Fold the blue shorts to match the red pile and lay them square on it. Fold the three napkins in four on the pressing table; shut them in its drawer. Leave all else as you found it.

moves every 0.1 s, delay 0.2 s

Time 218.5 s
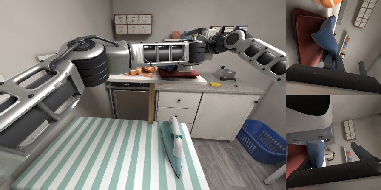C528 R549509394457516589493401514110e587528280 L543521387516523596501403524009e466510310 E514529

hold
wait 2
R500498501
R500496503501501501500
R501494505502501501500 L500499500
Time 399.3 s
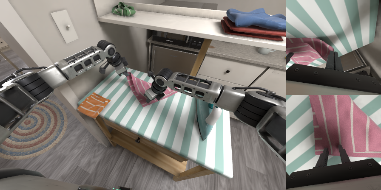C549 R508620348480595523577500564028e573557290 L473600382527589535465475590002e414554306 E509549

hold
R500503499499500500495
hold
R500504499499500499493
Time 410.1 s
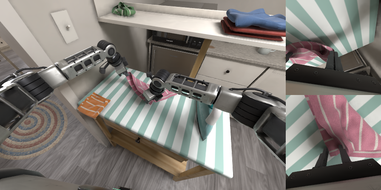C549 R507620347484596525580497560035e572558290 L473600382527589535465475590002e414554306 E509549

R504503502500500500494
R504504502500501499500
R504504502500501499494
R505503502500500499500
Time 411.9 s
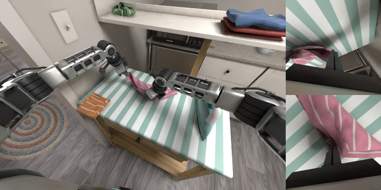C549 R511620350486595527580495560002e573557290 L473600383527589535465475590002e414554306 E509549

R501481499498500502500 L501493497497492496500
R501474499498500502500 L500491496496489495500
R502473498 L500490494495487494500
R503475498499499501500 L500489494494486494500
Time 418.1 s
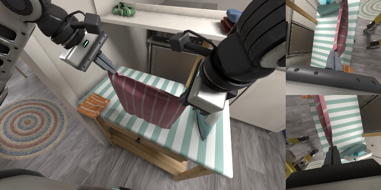C549 R524556297491593536545472585002e599524282 L474550322546585523454546423002e393548295 E509549

hold
hold
hold
hold
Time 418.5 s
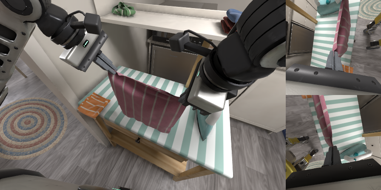C549 R524556297491593536545472585002e599524282 L474550322546585523454546424002e393548295 E509549

hold
hold
hold
hold
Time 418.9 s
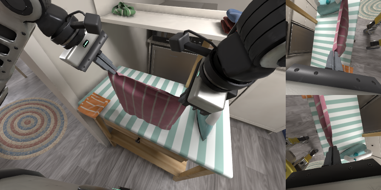C549 R524556297491593536545472585002e599524282 L474550322546585523454546424002e393548295 E509549

hold
hold
hold
hold
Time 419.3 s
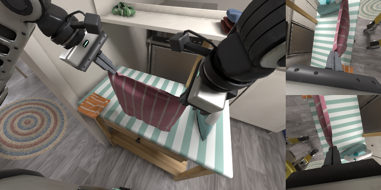C549 R524556297491593536545472585002e599524282 L474550322546585523454546424002e393548295 E509549

hold
hold
hold
hold
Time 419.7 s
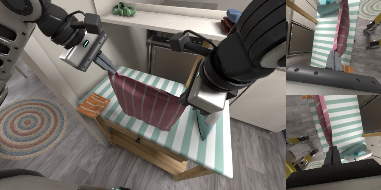C549 R524556297491593536545472585002e599524282 L474550322546585523454546424002e393548295 E509549

hold
hold
B498500500
B488500500
B472500500
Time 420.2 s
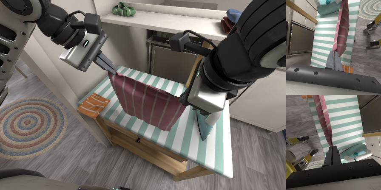C549 R524556297491593536545472585002e599524282 L474550322546585523454546424002e393548295 E509549

B459500499
B453500499
B456500500
B467500500
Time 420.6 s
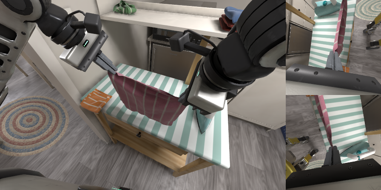C549 R524556297491593535545472585002e599524282 L474550322546586523454545423002e393548294 E509549

B484500500
hold
hold
hold
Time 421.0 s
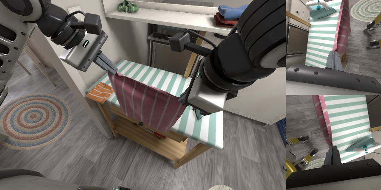C548 R524556298491593536545471585002e599524283 L474550322547585524455546424002e394548296 E509549

hold
hold
hold
hold
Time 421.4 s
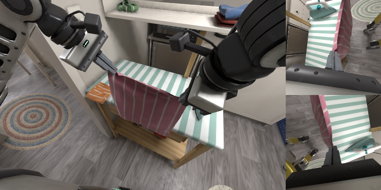C549 R524556297491593536545472585002e599524282 L474550322546585523454546424002e393548295 E509549

hold
hold
R498505501499500500500 L498505499
R496511502498500501500 L495511499499500500500
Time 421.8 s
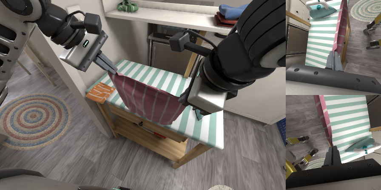C549 R524556297491593536545472585002e599524282 L474550322546585523454546424002e393548295 E509549

R495517502497500501500 L491517499499500501500
R494522503497499502500 L490521499498500501500
R493525504497499502500 L491525500
R494527504497500502500 L492528502499500501500
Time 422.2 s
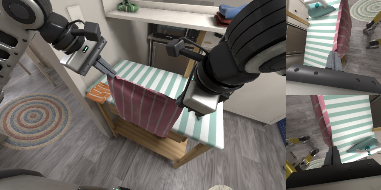C549 R523561298490594533545475585002e599527283 L472555322546586522454545423002e391549291 E509549

R495527504498500501500 L493527503498500501500
R496525504498500501500 L495524505
R498520503 L497519505
R499514502 L498514503500500501500
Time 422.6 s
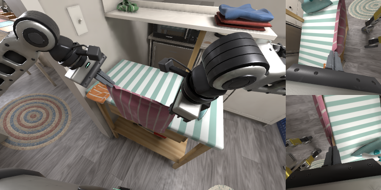C549 R520572300487595529545479587002e598534283 L469566322545587520453542422002e386552284 E509549

R500507501 L499507502
hold
hold
hold
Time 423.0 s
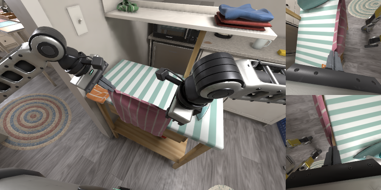C549 R519579301487595528546481587002e598538282 L468573324545587519453541422002e385554282 E509549

hold
hold
hold
hold
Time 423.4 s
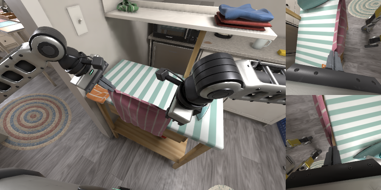C549 R519579301486595528546481587002e598538282 L468573324545587519453541422002e385554282 E509549

R501503503 L501503504
R503507508 L503507508
R505511512 L505511514
R506513516 L506514518
